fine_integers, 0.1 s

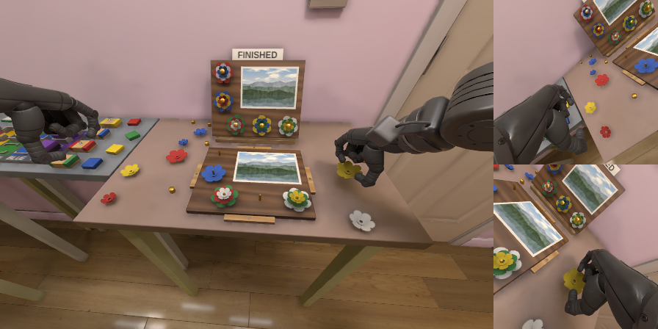R 522 -201 889, 0 0 -100, 97 25 0, 24, tips 16 19 106, 16 74 107, 6 43 70, -10 41 62, -22 40 57. L 483 329 972, 0 0 -100, -99 11 0, 33, tips 16 -13 110, 16 -80 111, 6 -44 74, -10 -40 66, -21 -39 59. Base. Head 3 26. Camera 239 5 1169, 73 5 -68, 5 -100 -2
52171,-20103,88903,19167,24874,36,2412,1578,1938,10625,1646,7354,10736,600,4347,7033,-967,4122,6210,-2156,3991,5659,48309,32924,97247,20882,-23394,-5,3344,1559,-1346,10981,1563,-8005,11105,609,-4375,7390,-975,-4038,6594,-2099,-3893,5945,0,0,0,508,4487

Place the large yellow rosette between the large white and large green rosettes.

50792,-15139,89779,17897,25806,22,2359,1590,1950,10619,1621,7278,10714,599,4347,7023,-970,4139,6185,-2112,3937,5708,48331,32982,97218,20874,-23387,2,3351,1554,-1341,10984,1565,-8007,11110,610,-4376,7400,-981,-4062,6612,-2068,-3896,5950,5,-7,-1,529,4487
